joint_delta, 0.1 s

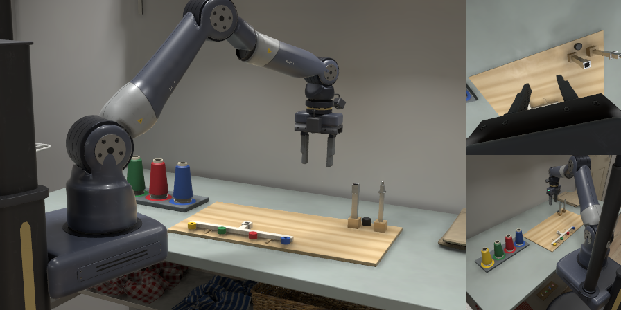R joints 16 51 57 0 73 -31, 610 -158 168, -1 0 -100, 26 -97 -1, 54. Torso joints 462. Camera -758 -1106 544, 73 65 -21, 67 -74 0

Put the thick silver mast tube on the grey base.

R543552410497535456500
